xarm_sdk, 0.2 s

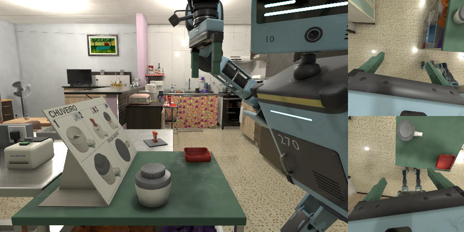R 446 -1 363, 1 7 -100, 14 -99 -7, 110. L 384 401 338, 32 1 -95, -33 -93 -12, 110. Base. Camera 636 539 341, -19 -97 -18, -98 19 0
right.set_servo_cartesian([446.4, -1.3, 362.8, -176.0, -1.2, 8.0])
right.set_gripper_position(850)
left.set_servo_cartesian([383.5, 400.7, 337.7, -172.8, -17.1, -21.8])
left.set_gripper_position(850)
base.move(0.0, 0.0, 0.0)

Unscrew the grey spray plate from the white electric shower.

right.set_servo_cartesian([460.1, -16.1, 336.7, -173.3, -2.3, 13.9])
left.set_servo_cartesian([386.0, 378.5, 286.0, -181.0, -26.4, -34.3])
base.move(0.0, -0.1, 0.0)
